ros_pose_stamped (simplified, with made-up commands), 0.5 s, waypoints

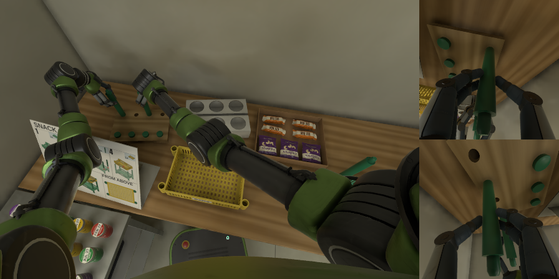R 752 211 139, 21 45 -87, -90 43 0, 17, tips 0 -17 143, 12 19 146, -12 16 146. L 768 353 139, -1 -35 -94, 100 -3 0, 17, tips 0 16 144, 12 -18 146, -12 -18 146. Base. Camera 103 -7 812, 50 -7 -86, -14 -99 0
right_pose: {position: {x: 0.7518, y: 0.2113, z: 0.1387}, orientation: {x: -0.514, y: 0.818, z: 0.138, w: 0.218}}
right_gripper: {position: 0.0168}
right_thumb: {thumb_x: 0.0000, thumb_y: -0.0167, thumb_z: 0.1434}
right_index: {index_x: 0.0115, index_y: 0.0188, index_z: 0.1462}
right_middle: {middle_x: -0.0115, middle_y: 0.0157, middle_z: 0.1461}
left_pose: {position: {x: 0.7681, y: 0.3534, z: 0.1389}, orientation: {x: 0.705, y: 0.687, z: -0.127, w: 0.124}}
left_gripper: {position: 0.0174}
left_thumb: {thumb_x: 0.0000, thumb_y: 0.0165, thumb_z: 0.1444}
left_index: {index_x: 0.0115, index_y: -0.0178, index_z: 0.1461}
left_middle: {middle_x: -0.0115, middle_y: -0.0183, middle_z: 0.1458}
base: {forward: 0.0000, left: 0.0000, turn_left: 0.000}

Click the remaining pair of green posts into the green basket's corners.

right_pose: {position: {x: 0.7521, y: 0.2115, z: 0.1904}, orientation: {x: -0.514, y: 0.817, z: 0.137, w: 0.220}}
right_gripper: {position: 0.0021}
right_thumb: {thumb_x: 0.0000, thumb_y: 0.0200, thumb_z: 0.1187}
right_index: {index_x: 0.0115, index_y: -0.0163, index_z: 0.1283}
right_middle: {middle_x: -0.0115, middle_y: -0.0171, middle_z: 0.1280}
left_pose: {position: {x: 0.7679, y: 0.3531, z: 0.1911}, orientation: {x: 0.706, y: 0.687, z: -0.122, w: 0.121}}
left_gripper: {position: 0.0030}
left_thumb: {thumb_x: 0.0000, thumb_y: -0.0121, thumb_z: 0.1289}
left_index: {index_x: 0.0115, index_y: 0.0044, index_z: 0.1366}
left_middle: {middle_x: -0.0115, middle_y: 0.0067, middle_z: 0.1348}
base: {forward: 0.0000, left: -0.0001, turn_left: -0.001}
